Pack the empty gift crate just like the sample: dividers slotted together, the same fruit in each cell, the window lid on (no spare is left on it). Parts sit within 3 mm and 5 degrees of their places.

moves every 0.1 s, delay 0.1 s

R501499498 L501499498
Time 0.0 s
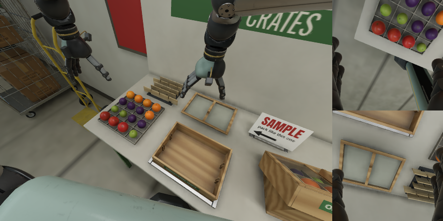C550 R535585344500600501402500520126t500425645i523574647m500574647r477574647e584498287 L422580364499600500598500480126t500576645i523426647m500426647r477426647e396497294

B500502497
B499507489
B499513478
B498520466
B498526456
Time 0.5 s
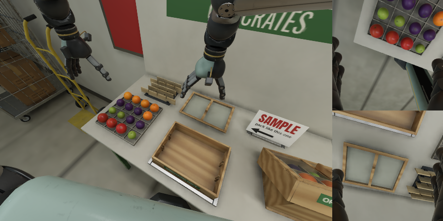C550 R535585344500600501402499520126t500425645i523574647m500574647r477574647e584498288 L422579364499600499598501480126t500576645i523426647m500426647r477426647e395497292

B498532447
B498536440
R500500500 B497540433
B498543427
B498545425
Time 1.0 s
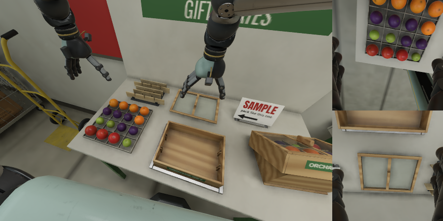C550 R535585344500600501402500520126t500425645i523574647m500574647r477574647e584498289 L422580364499600499598500480126t500576645i523426647m500426647r477426647e396497291

B498546423
B498546423
B498544425
B498543428
B498539434
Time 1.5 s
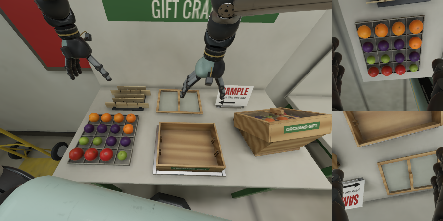C550 R535585344500600501402500520126t500425645i523574647m500574647r477574647e585498289 L422580364500600499598500480126t500576645i523426647m500426647r477426647e397497291

B498536439
B498531447
B498526456
B498520466
B498513477
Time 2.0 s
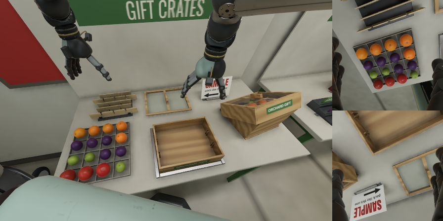C550 R536585344500600501402500520126t500425645i523574647m500574647r477574647e585498288 L422580364499600499598500480126t500576645i523426647m500426647r477426647e397497292

B499506489
hold
hold
hold
hold
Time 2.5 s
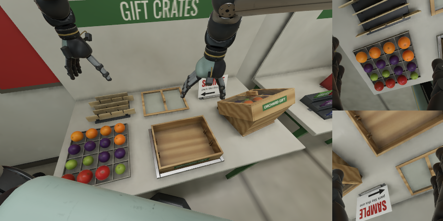C550 R535585344500600501402499520126t500425645i523574647m500574647r477574647e584498287 L422579364499600499598501480126t500576645i523426647m500426647r477426647e396497294

hold
hold
L501499498500498500500
L501498497500494500500
L501498496500490500500
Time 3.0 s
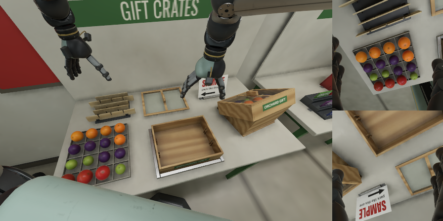C550 R535585344500600501402500520126t500425645i523574647m500574647r477574647e584498287 L422580364500600499598500483126t500576645i523426647m500426647r477426647e396497294

L500499495500487500500
L499499494500484500500e500498498
L498499493500480500500e500497496
L498499492500478501500e499499497
L498499492500475501500e497500497
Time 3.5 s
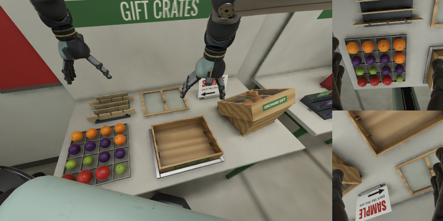C550 R535585344500600501402500520126t500425645i523574647m500574647r477574647e584498287 L421580361500600499599500514126t500576645i523426647m500426647r477426647e395496292

L499499492500473500500e497500496
L499499491500470500500e496500495
L498499490500469500500e496500495
L498499490500468500500e496500495
L498499490500468500500e496500495
